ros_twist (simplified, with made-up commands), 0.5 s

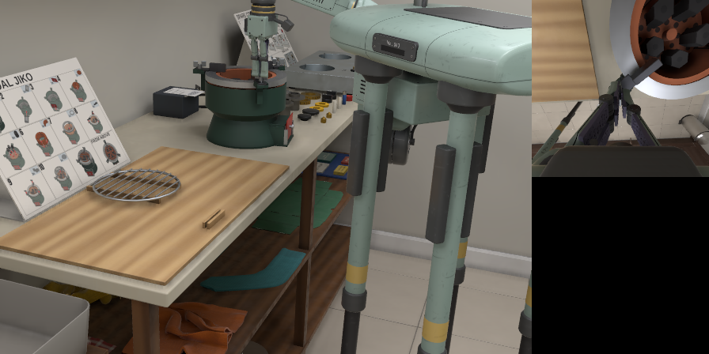R 680 76 231, 0 0 -100, 60 -80 0, 3. Base. Camera -941 945 606, 82 -45 -35, -47 -88 3

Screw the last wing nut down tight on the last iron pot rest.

twist: {linear: {x: -0.001, y: 0.000, z: 0.000}, angular: {x: 0.00, y: -0.01, z: -2.23}}
gripper: {position: 0.000}
cmd_vel: {linear: {x: 0.000, y: 0.000}, angular: {z: 0.000}}
